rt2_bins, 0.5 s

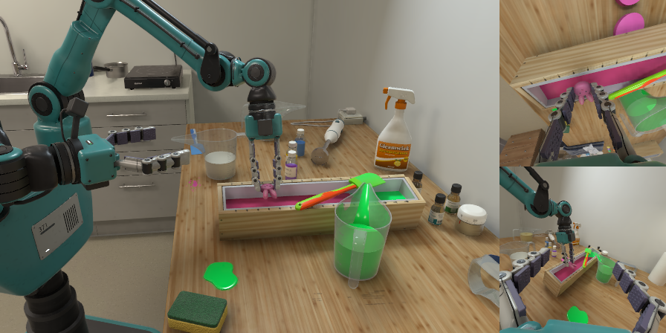R 513 -145 308, 63 77 -7, 77 -64 -3, 116. L 644 86 129, 13 -24 -96, 95 32 5, 33. Camera 788 -728 562, -20 88 -43, 97 22 0

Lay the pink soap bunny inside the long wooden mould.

0 128 128 128 128 128 128 0 128 130 106 128 128 128 194
